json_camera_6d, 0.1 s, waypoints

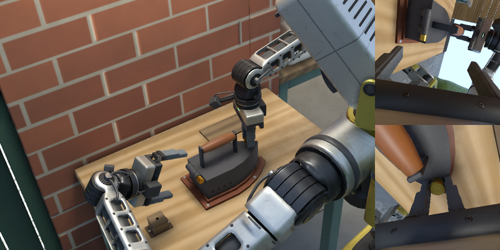R 165 37 1383, 9 77 63, -24 -59 77, 25. L -33 119 1227, 72 -8 69, 30 -86 -41, 110. Base. Camera 1015, -9 -78 -62
{"right": {"position": [0.165, 0.037, 1.383], "rotation": [-0.967, 0.219, -0.132, -0.239, -0.594, 0.768], "gripper": 0.025}, "left": {"position": [-0.033, 0.119, 1.227], "rotation": [-0.626, -0.503, 0.596, 0.298, -0.860, -0.414], "gripper": 0.110}, "base": [0.000, 0.000, 0.000]}

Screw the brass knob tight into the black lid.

{"right": {"position": [0.166, 0.036, 1.382], "rotation": [-0.875, -0.238, 0.421, 0.475, -0.588, 0.655], "gripper": 0.000}, "left": {"position": [-0.033, 0.119, 1.228], "rotation": [-0.632, -0.500, 0.593, 0.295, -0.862, -0.412], "gripper": 0.110}, "base": [0.000, 0.000, 0.000]}
